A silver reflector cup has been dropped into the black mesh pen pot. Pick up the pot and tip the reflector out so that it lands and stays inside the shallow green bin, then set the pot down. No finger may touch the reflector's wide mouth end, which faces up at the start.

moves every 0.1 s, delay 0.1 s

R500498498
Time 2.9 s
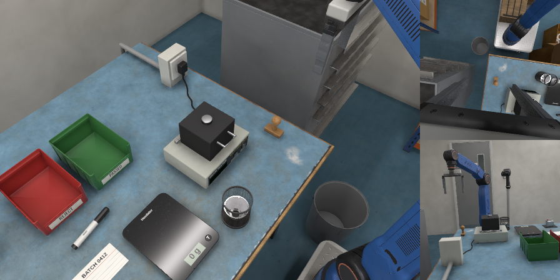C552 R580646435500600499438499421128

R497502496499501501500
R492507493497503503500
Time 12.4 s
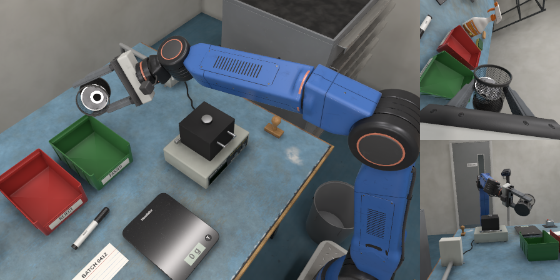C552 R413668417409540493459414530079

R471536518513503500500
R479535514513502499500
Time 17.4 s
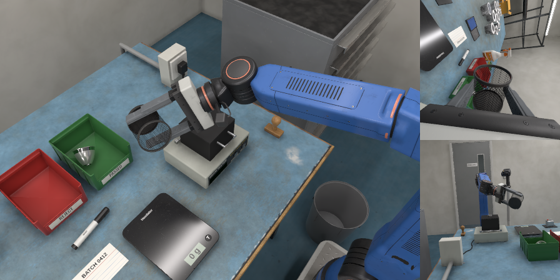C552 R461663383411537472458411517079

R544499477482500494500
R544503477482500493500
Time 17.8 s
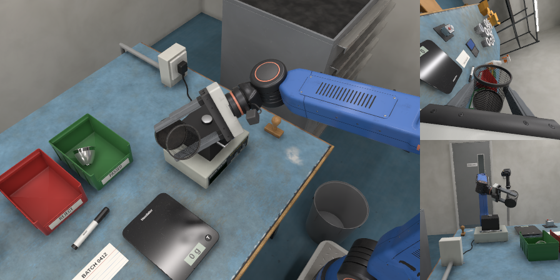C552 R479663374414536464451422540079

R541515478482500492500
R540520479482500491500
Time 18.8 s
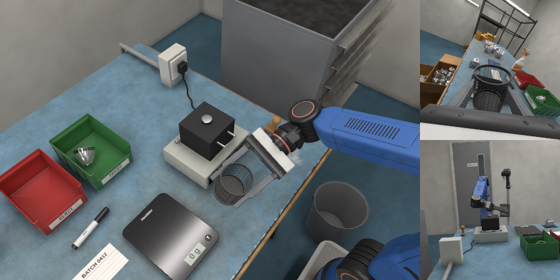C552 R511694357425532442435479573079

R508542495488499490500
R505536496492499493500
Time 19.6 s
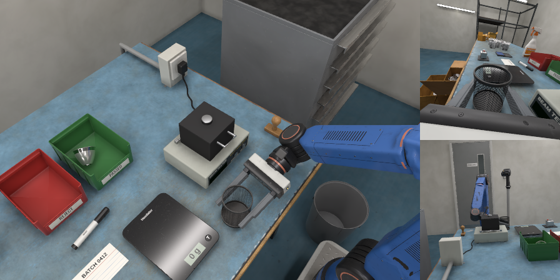C552 R514716356429531436433500574079

hold
hold
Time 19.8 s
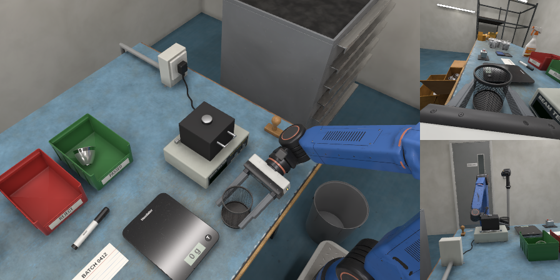C552 R514716356429531436433500574079

R500498499
hold
hold
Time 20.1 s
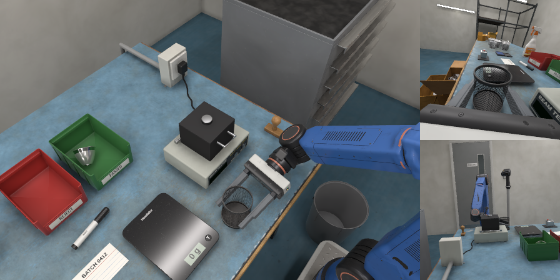C552 R514716356429531436433500574079

hold
R500499499500500500540
R500499499500500500540
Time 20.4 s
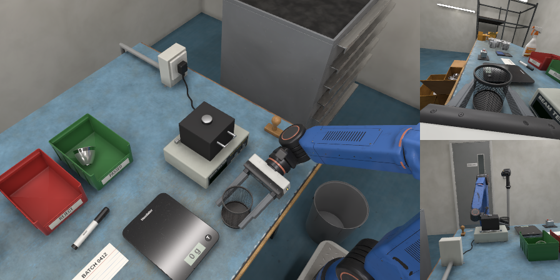C552 R514716356429531436433500574079

R500498499500500500540
R500498499500500500540
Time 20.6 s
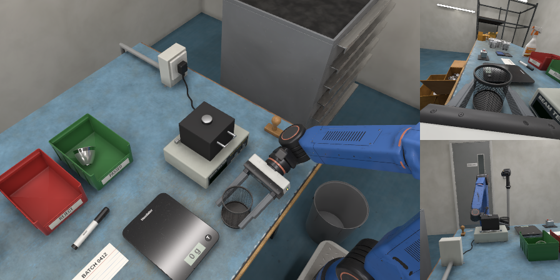C552 R514716356429531436433500574090

R500499499500500500539
R501499499
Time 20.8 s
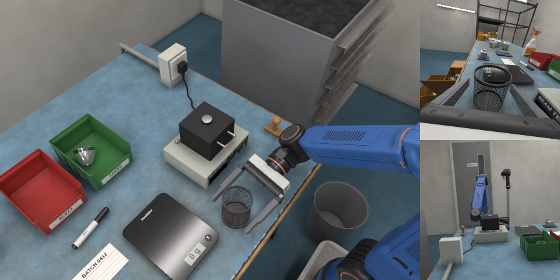C552 R514716356429531436433500574119

hold
hold
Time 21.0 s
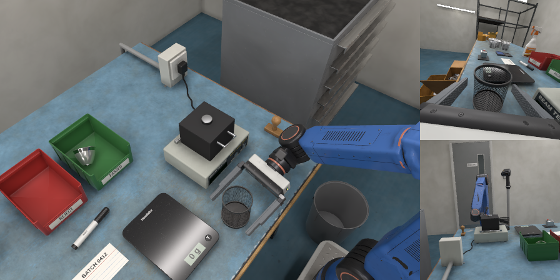C552 R514716356429531436433500574128

R502497501
R506494505
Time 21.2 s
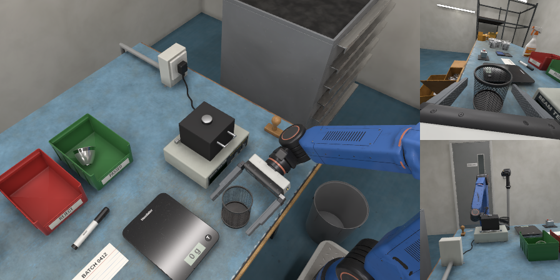C552 R514716356429531436433500574128

R512489510
R519483515
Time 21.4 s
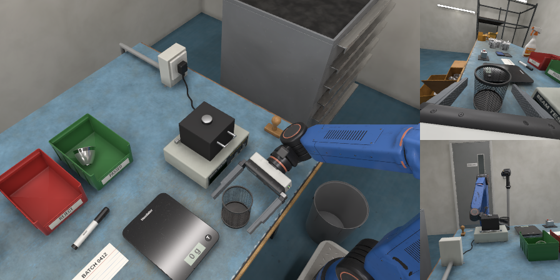C552 R517714358429531436433500574128

R523477518
R523474519
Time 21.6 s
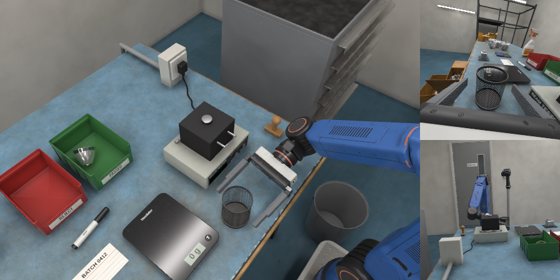C552 R521710362429531436433500574128

R522472518
R521470517
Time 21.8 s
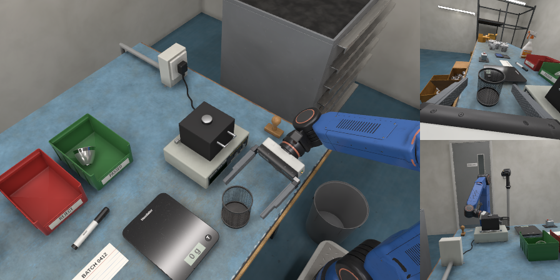C552 R526705366429531436433500574128

R519471515
R514476512
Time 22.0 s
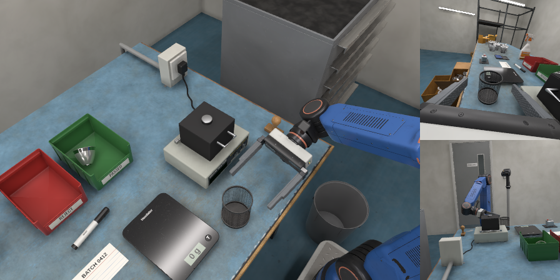C552 R530699369429531436433500574128

R509483507
R504491502
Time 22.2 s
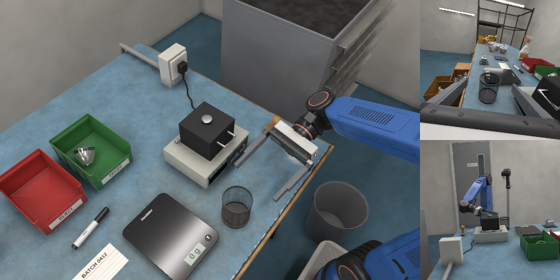C552 R532696371429531436433500574128

R501496500
hold
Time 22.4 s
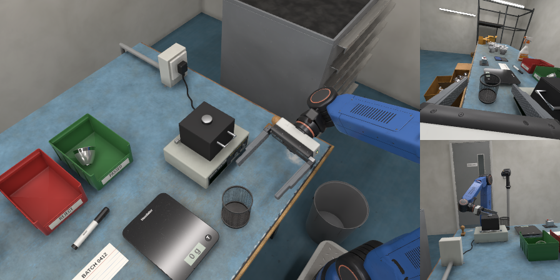C552 R532695372429531436433500574128

hold
hold
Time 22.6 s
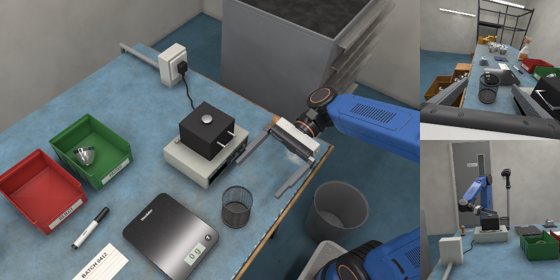C552 R532695372429531436433500574128

hold
hold
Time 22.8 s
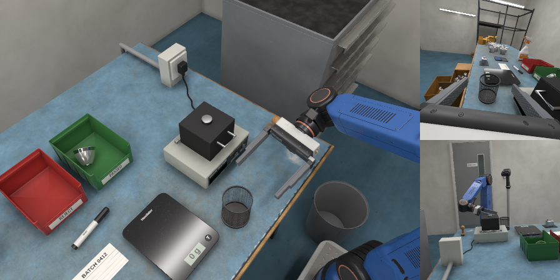C552 R532695372429531436433500574128

hold
hold
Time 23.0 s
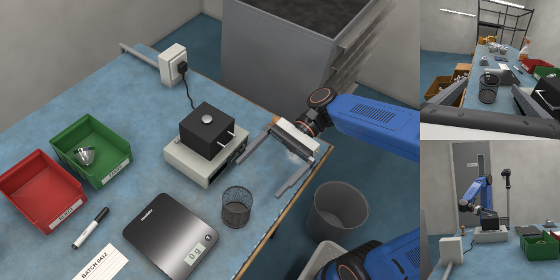C552 R532695372429531436433500574128

hold
hold
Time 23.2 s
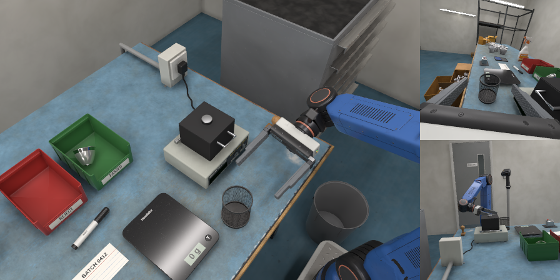C552 R532695372429531436433500574128

done
